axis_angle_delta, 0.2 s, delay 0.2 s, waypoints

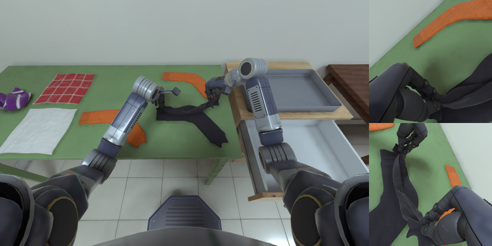R 569 -126 917, 0 0 -100, 64 77 0, 0, tips 16 36 125, 21 49 125, 8 49 126, -13 47 121, -27 49 109. L 585 116 865, 0 0 -100, -100 0 0, 0, tips 17 -38 125, 23 -51 126, 7 -49 125, -12 -47 122, -27 -49 109. Base. Head 0 56. Camera 105 0 1411, 56 0 -83, 0 -100 0

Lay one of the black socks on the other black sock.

right position: 0.7 0.1 -1.9; rotation: 0.00 -0.07 1.00 4.8; gripper: 0.0; thumb: 0.4 3.9 -1.9; index: -0.2 -2.1 -1.0; middle: -0.3 -1.1 -0.6; ring: 0.0 0.0 0.0; little: 0.0 0.0 0.0
left position: -1.2 -0.3 -3.1; rotation: 0.00 0.03 -1.00 1.8; thumb: 0.3 -3.6 -1.9; index: -0.4 2.2 -1.0; middle: -0.1 0.9 -0.5; little: 0.0 0.0 0.0
base: 0.0 0.0 0.0
